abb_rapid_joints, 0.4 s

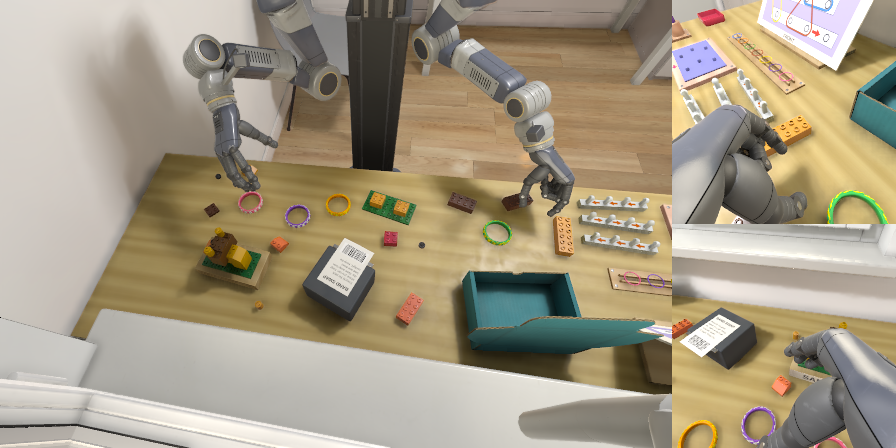R joints 80 -12 -38 129 40 -101 -10, 352 -201 951, 6 57 -82, 99 -10 0, 96, tips 15 -12 123, 21 106 124, 4 106 125, -13 107 122, -28 104 102. L joints 20 -29 22 116 11 -43 44, 310 416 828, 49 -14 -86, -27 -96 0, 28, tips 15 -17 124, 15 -77 126, 6 -43 74, -10 -41 65, -21 -39 59. Torso joints 616. Base. Camera 796 74 1521, -48 -14 -87, -16 98 -7
T_ROB_R: MoveAbsJ [79.9,-11.8,-38.2,129.4,40.5,-100.8,-10.2], vmax, fine, tool0;
T_ROB_R: g_MoveTo 96.0;
T_ROB_R: Set_thumb [15.0,-12.0,123.1];
T_ROB_R: Set_index [21.1,105.7,124.2];
T_ROB_R: Set_middle [4.0,106.3,125.3];
T_ROB_R: Set_ring [-12.5,106.7,121.6];
T_ROB_R: Set_little [-28.1,104.4,102.2];
T_ROB_L: MoveAbsJ [20.3,-28.6,22.4,116.2,10.8,-42.8,44.1], vmax, fine, tool0;
T_ROB_L: g_MoveTo 28.4;
T_ROB_L: Set_thumb [14.7,-16.7,123.9];
T_ROB_L: Set_index [14.8,-77.0,125.5];
T_ROB_L: Set_middle [6.3,-43.2,74.0];
T_ROB_L: Set_ring [-10.2,-40.8,65.4];
T_ROB_L: Set_little [-21.3,-39.4,59.2];
Set_torso [616.4];
Set_base [0.0,0.0,0.0];

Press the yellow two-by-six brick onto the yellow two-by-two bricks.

T_ROB_L: MoveAbsJ [28.3,-19.0,22.0,111.3,4.2,-45.5,50.8], vmax, fine, tool0;
T_ROB_L: Set_thumb [14.6,-16.6,123.9];
T_ROB_L: Set_index [14.7,-77.2,125.4];
T_ROB_L: Set_middle [6.3,-43.2,74.3];
T_ROB_L: Set_ring [-10.3,-40.8,65.1];
T_ROB_L: Set_little [-21.7,-39.5,58.5];
Set_base [0.0,-0.1,0.0];
